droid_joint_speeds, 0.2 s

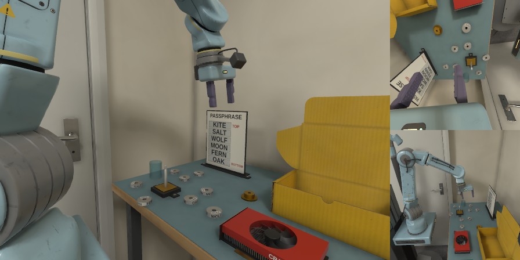R joints 40 5 48 115 -24 62 -96, 453 28 1135, 15 -2 -99, -99 -2 -15, 67. Torso joints 531. Base. Camera 74 -295 1125, 69 71 -12, 72 -69 1

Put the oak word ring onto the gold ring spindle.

[-0.13, -0.07, -0.21, 0.07, 0.33, -0.18, 1.82, 0.07, 0.000, 0.000, 0.000, 0.00]
